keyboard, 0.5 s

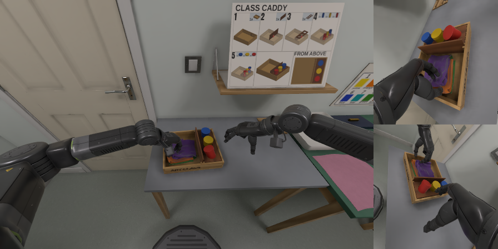R 223 448 334, 0 100 -1, -81 0 59, 96, tips 15 -10 124, 24 104 125, 6 105 126, -10 40 66, -21 39 60. L -67 531 355, -5 100 -5, -69 -7 -72, 31, tips 15 -24 124, 24 -69 126, 6 -69 125, -10 -40 67, -22 -39 59. Base. Head 0 42. Camera 611, 0 70 72, 100 0 0

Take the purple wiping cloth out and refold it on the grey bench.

L> d1 f5 x1
